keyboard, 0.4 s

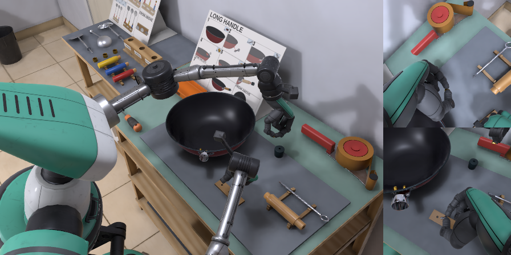R 38 882 712, -50 85 16, 67 27 69, 0, tips 17 35 106, 19 54 108, 6 44 67, -10 41 60, -22 40 55. L 182 799 793, -37 86 -36, -81 -48 -33, 0, tips 18 -36 107, 19 -54 108, 7 -45 64, -10 -43 57, -22 -41 52. Base. Camera 952, -5 68 73, 100 8 0

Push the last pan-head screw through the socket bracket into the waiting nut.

R> a13 r7 w14 i4 e16 j23 L> a46 r11 w18 k4 q17 j12
